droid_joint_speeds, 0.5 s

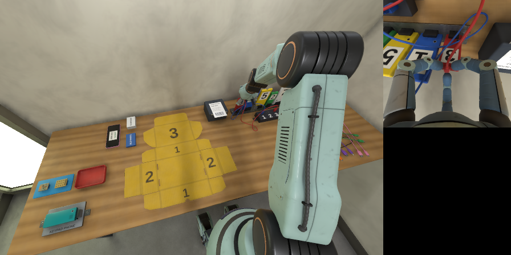R joints 23 38 92 8 16 -88, 590 -258 902, 41 -18 -89, 50 86 6, 19, tips 0 -17 133, 15 9 132, -15 9 130. Torso joints 270. Base. Camera 42 194 1509, 56 -14 -81, -24 -97 0

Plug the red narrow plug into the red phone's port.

[0.01, -0.05, 0.30, -1.44, -0.65, 1.42, 0.85, 0.000, 0.000, 0.000, 0.000, 0.000, 0.000, -0.001, 0.001, 0.002, 0.000, 0.000, 0.000, 0.000]
